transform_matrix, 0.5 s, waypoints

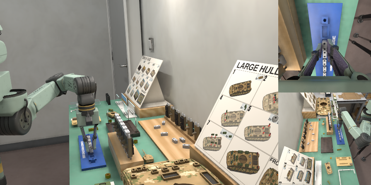R 502 -26 848, 0 0 -100, -100 1 0, 14. Base. Camera 459 -1035 1275, 24 95 -22, 96 -26 -6
matrix: -0.006 -1.000 0.000 0.502 -1.000 0.006 0.004 -0.026 -0.004 0.000 -1.000 0.848; gripper: 0.014
base: 0.000 0.000 0.000

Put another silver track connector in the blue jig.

matrix: -0.006 -1.000 0.000 0.501 -1.000 0.006 0.005 -0.025 -0.005 0.000 -1.000 0.835; gripper: 0.000
